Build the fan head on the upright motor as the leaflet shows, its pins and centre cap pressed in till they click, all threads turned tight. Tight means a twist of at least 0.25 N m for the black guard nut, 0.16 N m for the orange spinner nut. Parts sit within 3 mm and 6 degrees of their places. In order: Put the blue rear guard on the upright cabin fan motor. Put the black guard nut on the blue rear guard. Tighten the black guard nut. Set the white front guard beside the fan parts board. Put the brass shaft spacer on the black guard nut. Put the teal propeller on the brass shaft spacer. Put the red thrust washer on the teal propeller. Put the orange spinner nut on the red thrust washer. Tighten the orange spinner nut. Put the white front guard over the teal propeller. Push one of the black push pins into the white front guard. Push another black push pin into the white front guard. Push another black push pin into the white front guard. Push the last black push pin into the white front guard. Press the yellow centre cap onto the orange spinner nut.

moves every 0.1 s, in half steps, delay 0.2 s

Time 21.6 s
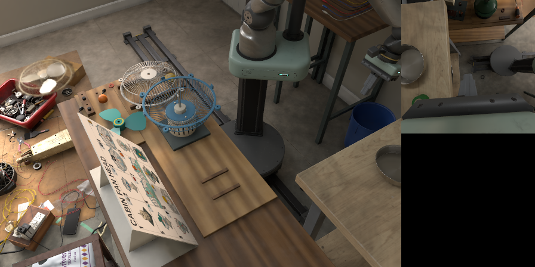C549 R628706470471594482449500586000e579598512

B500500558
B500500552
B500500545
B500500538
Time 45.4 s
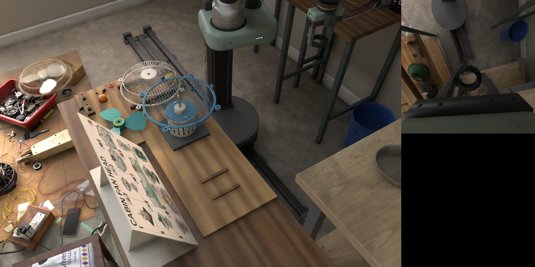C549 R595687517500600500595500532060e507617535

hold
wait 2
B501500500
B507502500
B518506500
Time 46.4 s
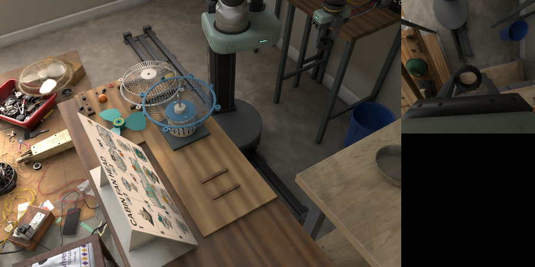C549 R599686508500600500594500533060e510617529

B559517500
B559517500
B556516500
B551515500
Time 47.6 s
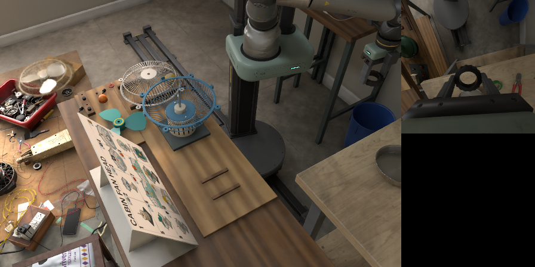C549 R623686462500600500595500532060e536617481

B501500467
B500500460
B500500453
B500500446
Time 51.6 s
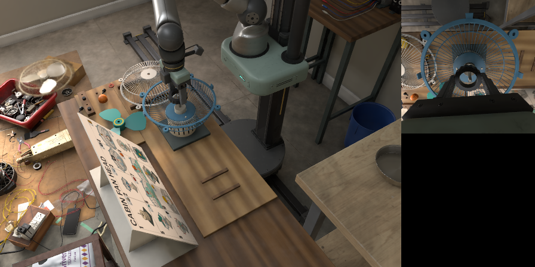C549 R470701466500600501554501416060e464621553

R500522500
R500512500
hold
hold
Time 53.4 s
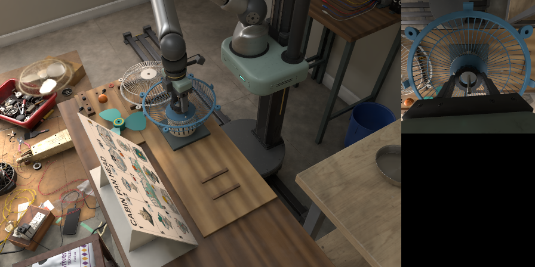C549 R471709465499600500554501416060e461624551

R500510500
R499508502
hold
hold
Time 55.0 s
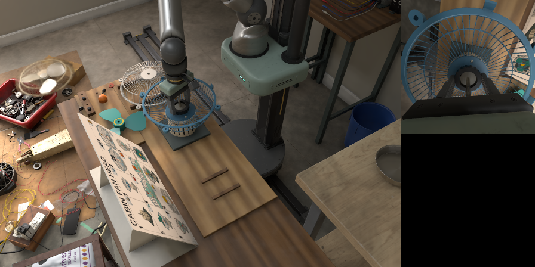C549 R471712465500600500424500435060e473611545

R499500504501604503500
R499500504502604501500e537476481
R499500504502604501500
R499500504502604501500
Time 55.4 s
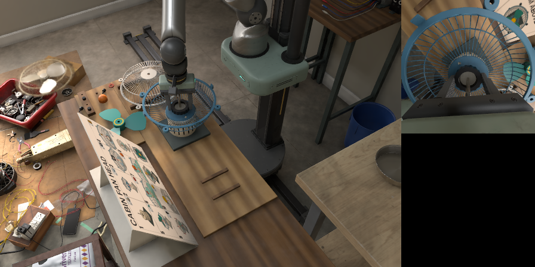C549 R471712465500600500401500517060e483604540

R499500504502604501500
R499500504502604501500e531484482
R501500503500604500500
R501500503500604500500
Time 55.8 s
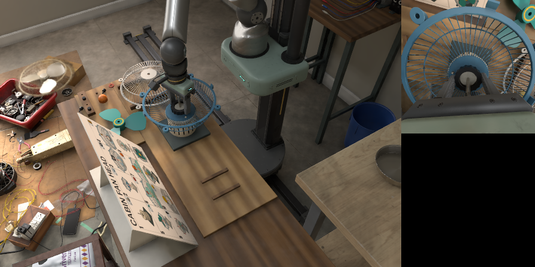C549 R471712465500600500442500581060e490600536

R501500503502604501500
R501500503500604500500
R501500503500606500500e523492487
R501500503500604500500
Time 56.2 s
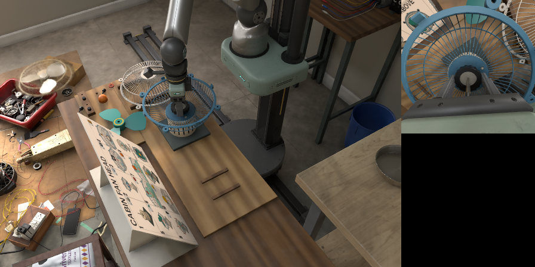C549 R471712465500600500516500599060e497597532

R499500502500604500500
R499500502500604500500
R499500502500604500500
R499500502500604500500
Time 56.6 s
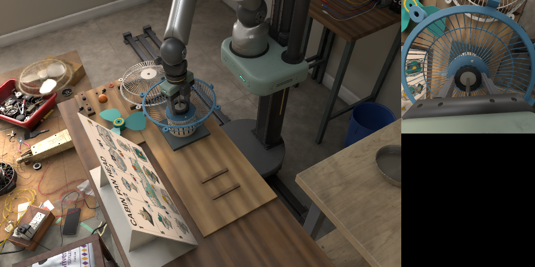C549 R471712465500600500581500559060e502596528

R499500502500600500500e517496489
R499500502500586500500
R499500502500570500500
R499498502500540500500
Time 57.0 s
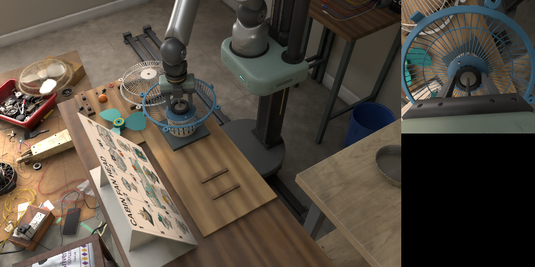C549 R471712465500600500599500490060e506595525

hold
hold
R499498502502500501513
hold
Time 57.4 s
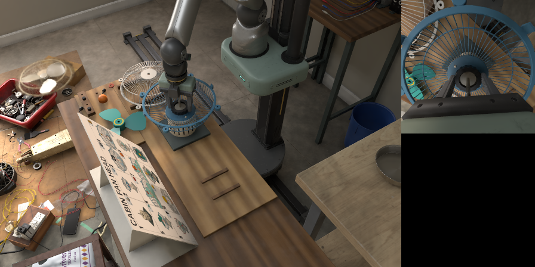C549 R471712465500600500596500472060e507595524

hold
hold
R501500498500494500500
R500500500500470500500
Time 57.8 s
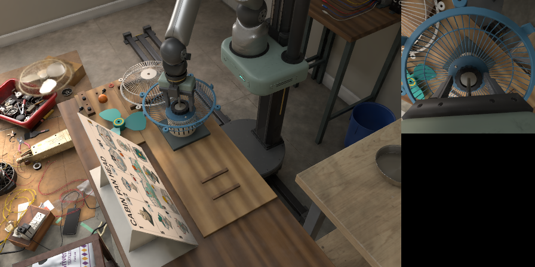C549 R471712465499600501596501472073e507595524

R500500500500440500500
R500500500500414500500
R500500500500398500500
R499500502500392500500
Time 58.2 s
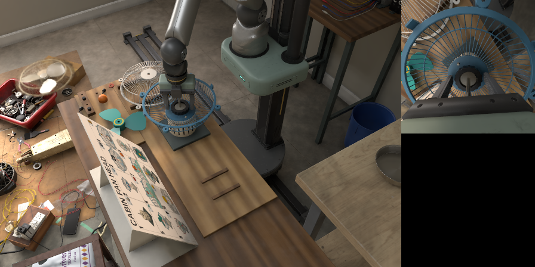C549 R471712465499600500600501503073e506595525

R500500500501392498500
R500500500501392498500
R500500500500392500500
R500500500500390500500e472508520
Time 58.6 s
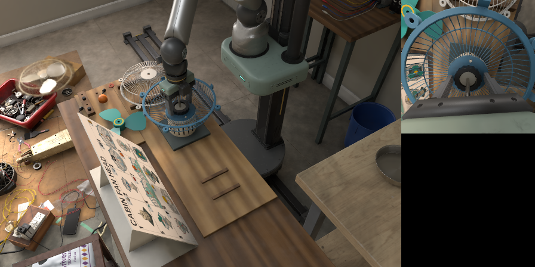C549 R471712465500600500566500575073e502596528

R500500500500390500500
R498500499500392500500
R500498500502392501500
R500498500503392499500e465512520
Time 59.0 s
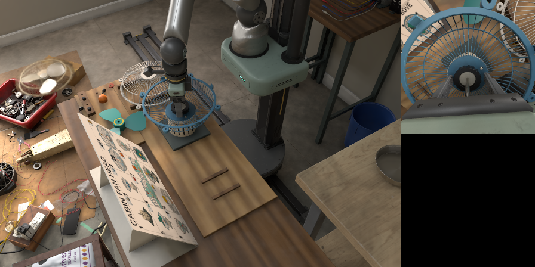C549 R471712465499600500479500598073e495598533

R500500500501390498500
R500500500500390500500
R502500501500392500500
R500500500501392498500e463522523
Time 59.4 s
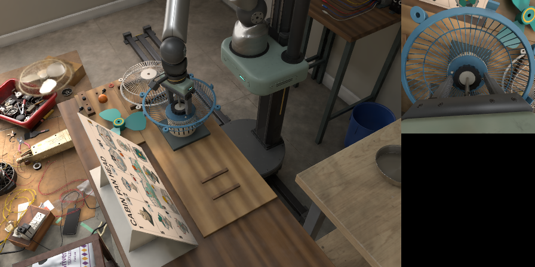C549 R471712465499600500414499550073e488601537

R497500501501390498500
R500500500500392500500e461526522
R503500499500392500500
R500500500502390501500
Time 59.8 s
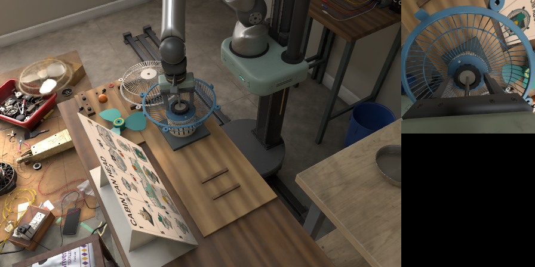C549 R471712465500600500402500480073e482604541

R500500500500392500500e460532521
R500500500500408500500
R499500502500428500500
R500500500500458500500
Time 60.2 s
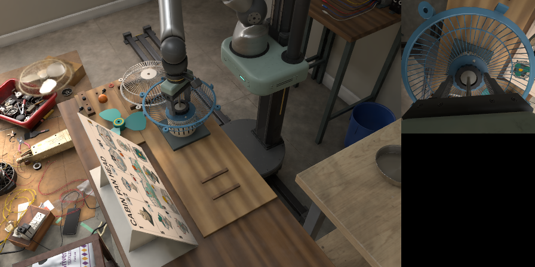C549 R471711465499600500453500412073e472612546

R500500500
hold
hold
R500500500500500500460
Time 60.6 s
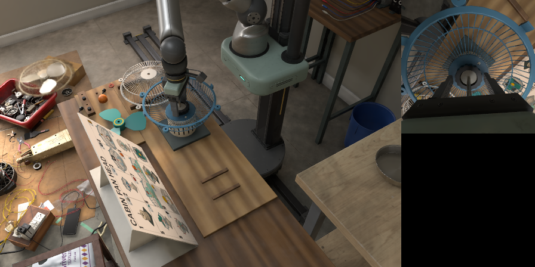C549 R471711465499600500470500405073e470614547

R500500500500500500460
R500500500500500500460
R502500501500500500490
R502500501500516500490
R502500501500546500490e513490494
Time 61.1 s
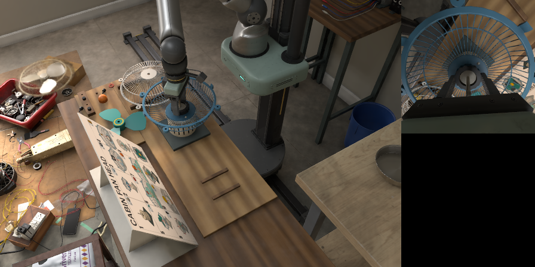C549 R471711465499600500470499404060e470614547

R502500501500574500500
R502500501500596500500
R502500501500606500500
R502500501500608500500e538470479
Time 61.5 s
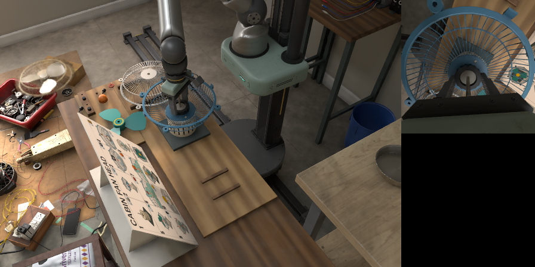C549 R471711465499600500435499424060e475609545

R502500501500610500500
R500500500500610500500
R500500500500610500500
R500500500499610502500e532482481
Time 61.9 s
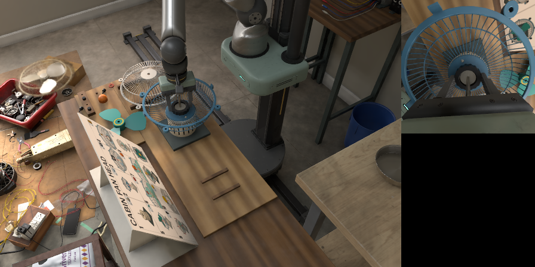C549 R471712465499600500400499497060e484603540

R498500499499608502500
R498500499499608502500
R497500501499610502500
R497500501499610502500
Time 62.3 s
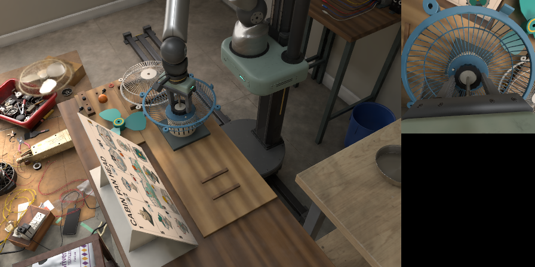C549 R471712465500600500423500564060e489600536

R497500501499610502500
R497500501499608502500e524492485
R496500502499608502500
R496500502499610502500
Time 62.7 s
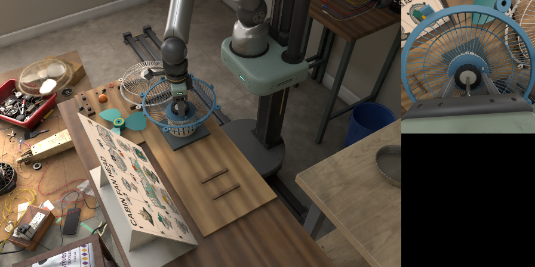C549 R471712465500600500495500600060e497597532

R496500502499610502500
R496500502499610502500
R498500503499610502500
R497500505499608502500e518496491
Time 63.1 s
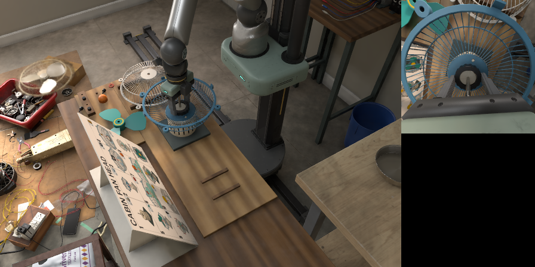C549 R471712465500600500578500563060e503596527

R497500505501600503500
R497500505501586503500
R498500506501558503500
R499500504502526501500
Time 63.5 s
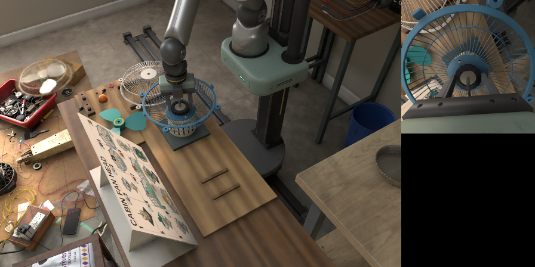C549 R471712465500600500600500498060e506595525

hold
hold
R499500504502500501513
hold
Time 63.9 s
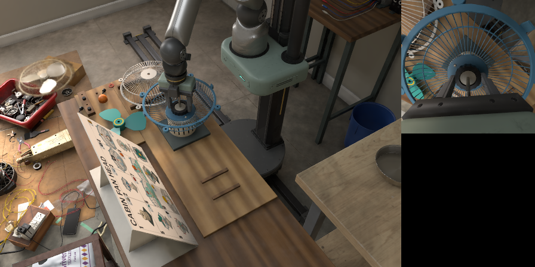C549 R471712465500600499596500472060e508595524

hold
R500500500502498501500
R500500500502494501500
R500500500500470500500
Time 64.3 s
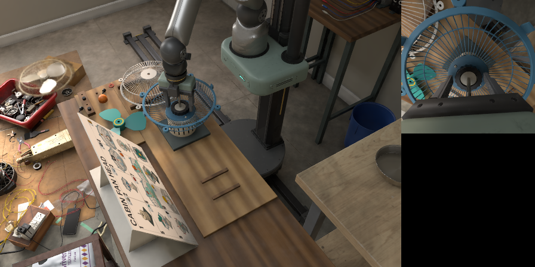C549 R471712465500600500596500471073e508595524

R500500500500440500500
R499500502500414500500
R500502500500398500500
R500502500500392500500e473506518
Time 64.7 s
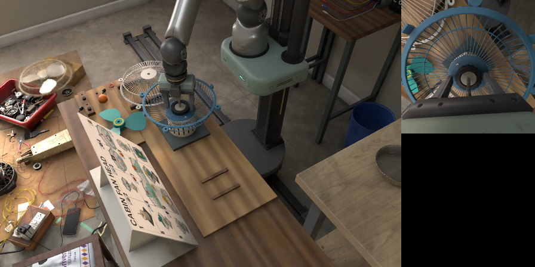C549 R471712465499600500600501503073e506595526

R500500500502392501500
R499500502503392499500
R500500500501392498500
R500500500500390500500
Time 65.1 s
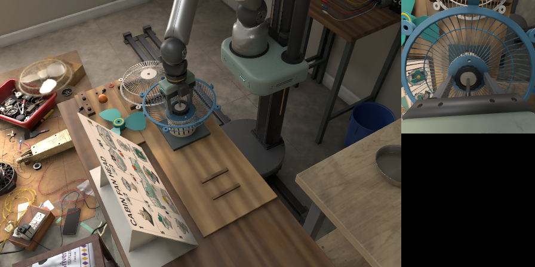C549 R471712465499600500567501574073e501596529

R502500501500390500500e470508521
R501500498501392498500
R498500499501392498500
R500500500500390500500
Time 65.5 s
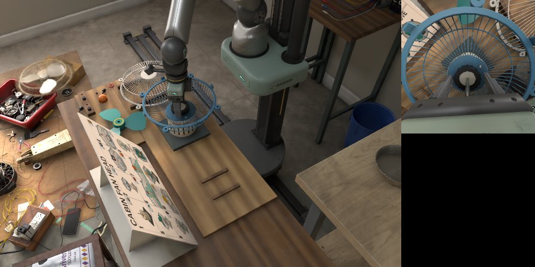C549 R471712465499600500500500600073e496597532

R500500500500392500500e468514522
R500500500500392500500
R500500500502390501500
R502500501502390501500e462520521
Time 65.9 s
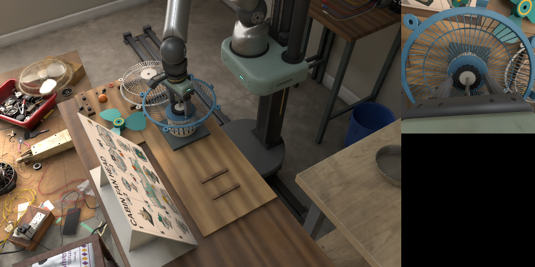C549 R471712465500600500427500568073e490600536

R500500500501392498500
R499502502501392498500
R500502500500390500500
R500500500500390500500e461532522
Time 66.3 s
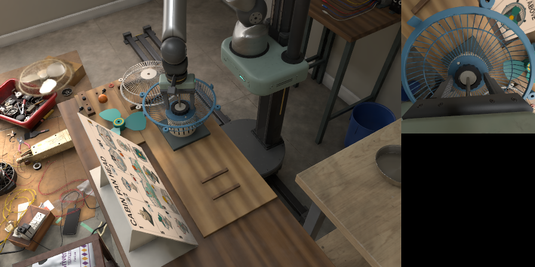C549 R471712465500600500402500481073e480606542

R500500500500394500500
R500500500500408500500
R500500500500428500500
R500500500500458500500e481518507
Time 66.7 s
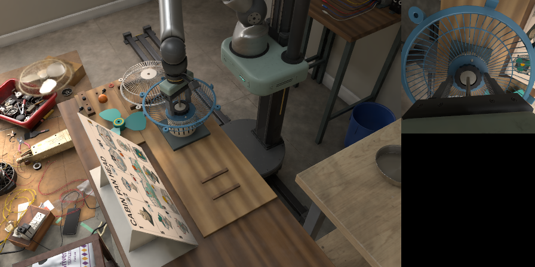C549 R471712465500600500446500416073e472612546

hold
hold
hold
R500500500500500500460
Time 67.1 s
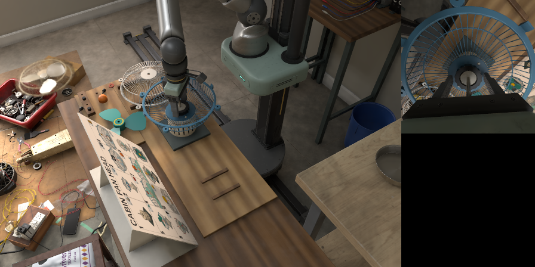C549 R471712465499600500470500405073e470614547

R500500500500500500460
R500500500500500500460
R501500503500500500490
R499500502500516500490
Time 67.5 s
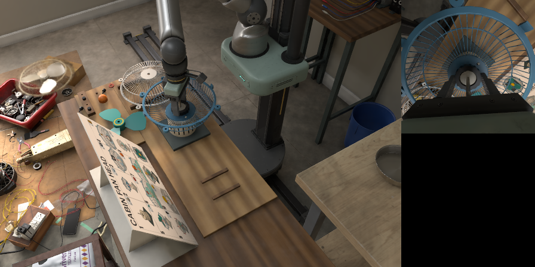C549 R471712465499600500470499405060e470614547

R499500502500546500490
R499500502500574500500
R499502502500596500500
R499502502500606500500e535470480
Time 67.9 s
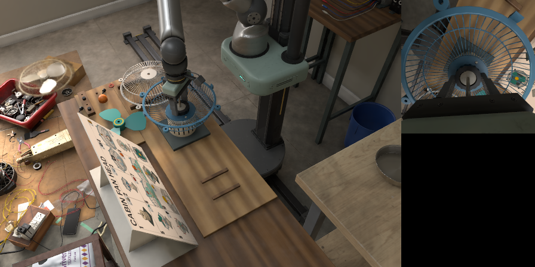C549 R471712465500600500442500419060e473611545

R499502502500610500500
R497502501500610500500
R497502501500610500500e536478478
R497502501500610500500
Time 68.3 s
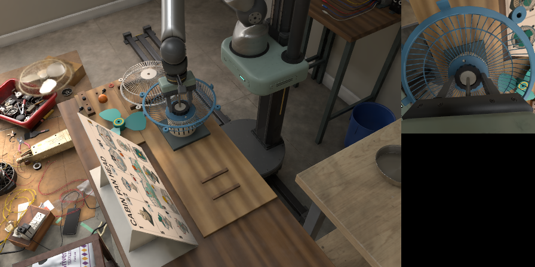C549 R471712465500600500401500486060e481604541

R497502501500610500500
R496500502500610500500
R496500502500610500500e529486481
R496500502500610500500
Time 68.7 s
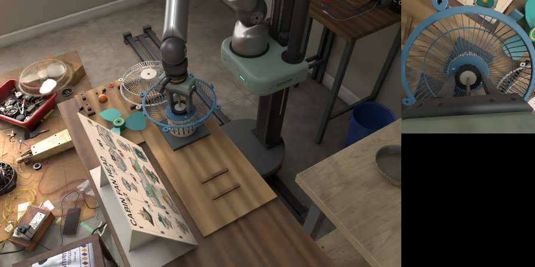C549 R471712465500600500423500564060e490600536

R496500502500610500500
R495500504499610502500
R495500504499610502500
R495500504499610502500e523494487
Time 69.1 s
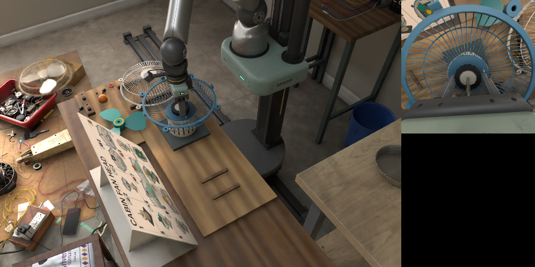C549 R471712465500600500495500600060e496597532

R495500504499610502500
R495500504499610502500
R497500505499610502500
R497500505499610502500
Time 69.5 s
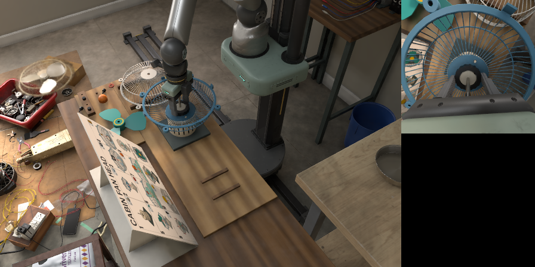C549 R471712465500600500563500578060e500597529

R497500505501610503500
R498500506502602501500
R498500506502586501500e513498492
R498500506502560501500
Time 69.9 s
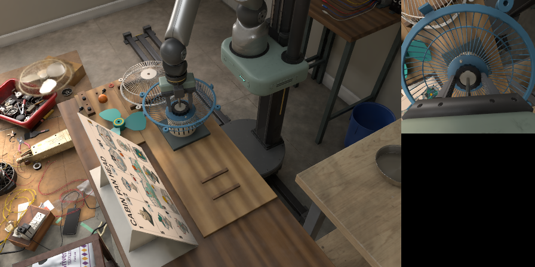C549 R471712465500600500600500499060e506595525

R498500506502528501500
hold
hold
R498500506502500501514
